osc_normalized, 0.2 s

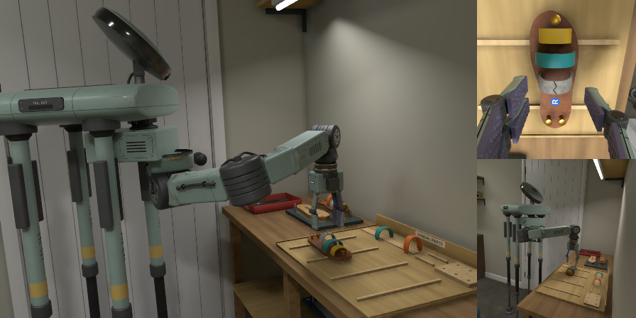R 662 49 898, 0 0 -100, -90 -44 1, 62. Base. Camera 590 -1091 1259, -15 98 -15, 99 14 -6

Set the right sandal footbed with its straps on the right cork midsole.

[0.013, 0.003, -0.133, 0.007, -0.012, 0.000, -0.03, 0.000, 0.000, 0.000]
